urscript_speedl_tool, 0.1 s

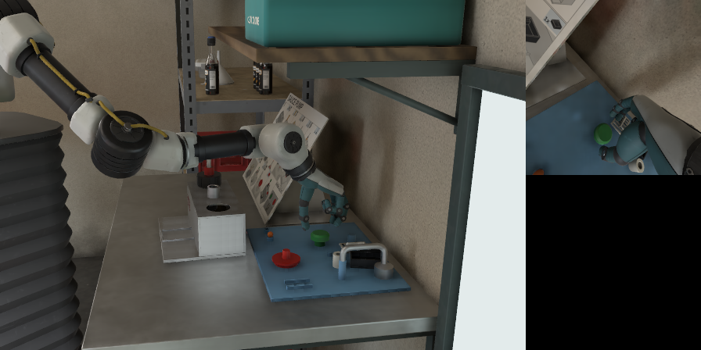R 129 454 1147, 0 100 1, 91 0 41, 57, tips 15 11 125, 23 82 126, 6 83 125, -10 41 65, -21 39 59. Base. Camera 517, 0 29 96, 100 0 0

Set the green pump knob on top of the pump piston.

speedl(in_tool([-0.005, -0.007, -0.002, 0.02, -0.07, 0.01]), a=5)
rq_move(104)
set_thumb([0.000, 0.000, 0.000])
set_index([0.000, 0.000, 0.000])
set_middle([0.000, 0.000, 0.000])
set_ring([0.000, 0.000, 0.000])
set_little([0.000, 0.000, 0.000])
set_base([0.000, 0.000, 0.00])
